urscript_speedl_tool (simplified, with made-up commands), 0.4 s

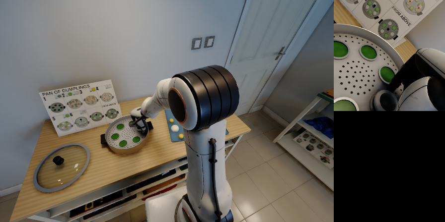R -176 686 550, 0 100 0, -65 -1 76, 26, tips 20 33 176, 21 100 178, 9 62 97, -14 59 86, -31 57 78. Base. Camera 748, 0 70 72, 100 0 0

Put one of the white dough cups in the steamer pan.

speedl(in_tool([0.001, 0.001, 0.001, 0.00, 0.00, 0.00]), a=5)
rq_move(205)
set_thumb([0.000, -0.011, 0.001])
set_index([-0.001, 0.009, 0.001])
set_middle([0.000, 0.000, 0.000])
set_ring([0.000, 0.000, 0.000])
set_little([0.000, 0.000, 0.000])
set_base([0.000, 0.000, 0.000])
